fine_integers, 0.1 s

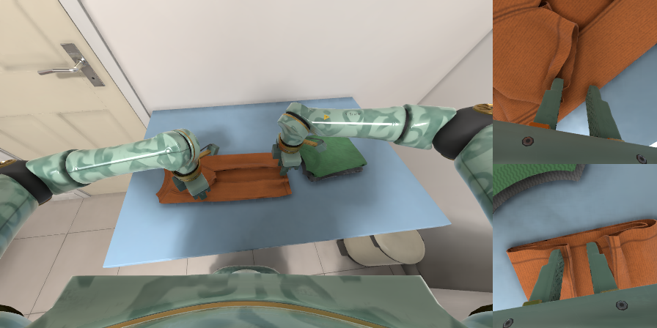R 467 -124 27, 1 -1 -100, -100 -7 -1, 28. L 375 144 32, -1 0 -100, -82 -58 0, 28. Base. Head 0 56. Camera 159 0 507, 56 0 -83, 0 -100 0
46708,-12436,2675,23009,-21381,241,2818,37543,14445,3202,27889,-14404,-85,2787,0,0,0,-4,9773

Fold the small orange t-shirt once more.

45752,-12535,2625,22998,-21396,244,2817,36687,13846,3157,27888,-14410,-86,2787,-1,6,-1,22,9776
